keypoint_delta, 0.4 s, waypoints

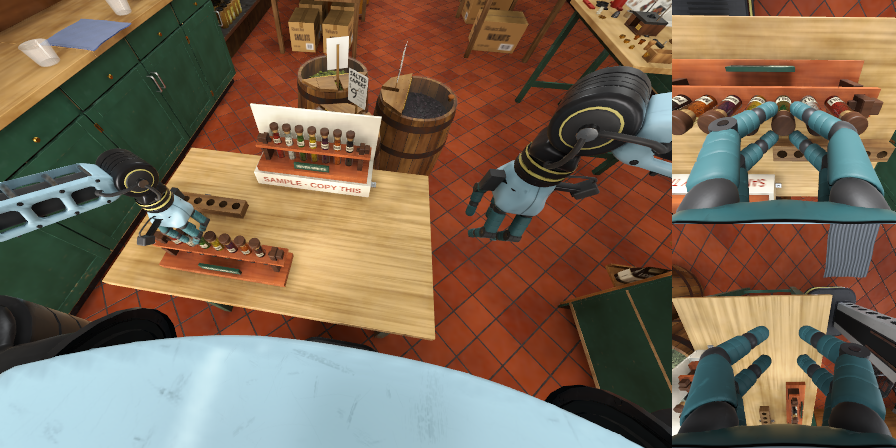R 271 375 225, 0 100 0, -17 0 -98, 30, tips 19 -23 131, 19 23 131, -19 23 131, -19 -23 131. L -364 536 288, 0 100 0, -99 0 16, 12, tips 19 14 131, 19 -14 131, -19 -14 131, -19 14 131. Base. Head 9 59. Camera 687, 0 86 51, 100 0 0

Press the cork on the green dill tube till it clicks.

R500500500502500504499500495t500500500i500500500m500499499r500500499 L503481517512500500490500503t500491500i500508500m500508500r500490500 B500500500 E501500
